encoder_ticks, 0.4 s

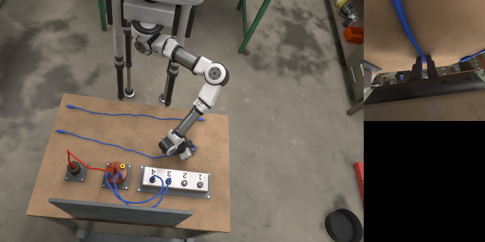R joints -64 103 126 108 -76 -94 20, 600 292 16, -30 63 -72, -90 -44 0, 13. Torso joints 650. Base. Camera 1092 66 1256, -45 11 -88, -7 98 16
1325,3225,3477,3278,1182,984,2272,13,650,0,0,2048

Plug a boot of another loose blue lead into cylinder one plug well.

1307,3252,3453,3311,1190,980,2226,0,650,0,0,2048
